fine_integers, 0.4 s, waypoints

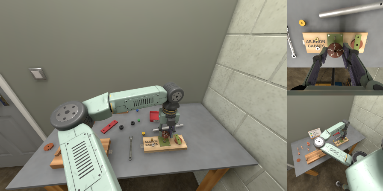R 614 -116 98, 0 0 -100, 8 -100 0, 40. Base. Camera 246 0 548, 86 0 -51, 0 -100 0
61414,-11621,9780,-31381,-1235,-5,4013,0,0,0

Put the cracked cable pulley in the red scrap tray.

69257,-11407,12669,-31745,-659,-3509,3597,-9,30,1
